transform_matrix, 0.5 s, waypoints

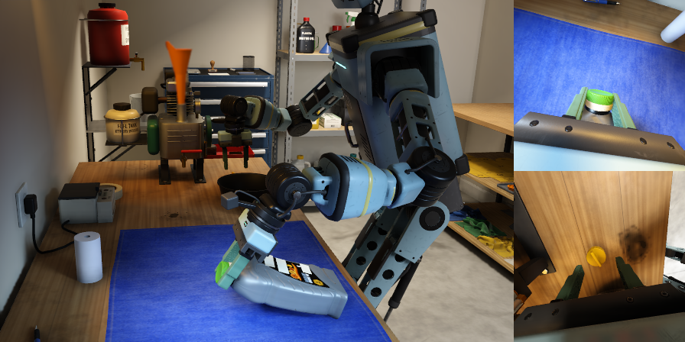R 451 -213 838, -5 -1 -100, -98 -19 5, 58. L 452 677 878, 55 9 -83, 16 -99 0, 41. Base. Camera 413 1581 1353, -2 -96 -29, -100 1 2
right matrix: 0.192 -0.980 -0.046 0.451 -0.981 -0.192 -0.009 -0.213 0.000 0.047 -0.999 0.838; gripper: 0.058
left matrix: 0.818 0.161 0.553 0.452 0.133 -0.987 0.091 0.677 0.560 -0.001 -0.828 0.878; gripper: 0.041
base: 0.000 0.000 0.000

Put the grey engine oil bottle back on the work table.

right matrix: 0.192 -0.980 -0.046 0.451 -0.981 -0.192 -0.008 -0.213 -0.001 0.047 -0.999 0.838
left matrix: 0.927 0.162 0.338 0.468 0.153 -0.987 0.054 0.679 0.343 0.002 -0.939 0.818; gripper: 0.032
